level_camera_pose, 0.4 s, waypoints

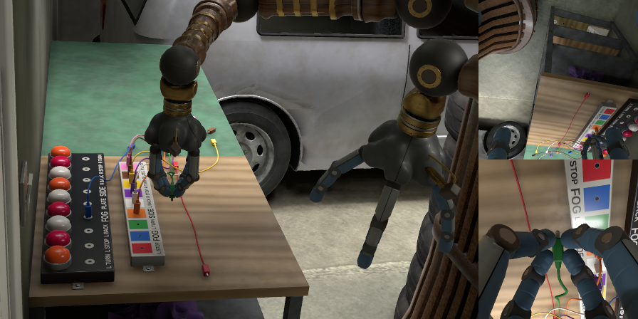R -76 740 1445, 0 100 3, -75 -2 66, 17, tips 0 -18 179, 17 0 179, 1 19 180, -19 -1 180. L 287 563 1050, -9 98 19, -35 15 -93, 195, tips 0 110 179, 110 0 179, 0 -110 179, -110 0 179. Base. Camera 885, 4 42 91, 100 -10 0
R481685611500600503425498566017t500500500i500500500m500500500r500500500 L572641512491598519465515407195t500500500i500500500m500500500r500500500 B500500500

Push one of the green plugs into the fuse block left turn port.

R468688611499595532426478564003t500499500m495494496r507505496 L572641513491598518465514407195
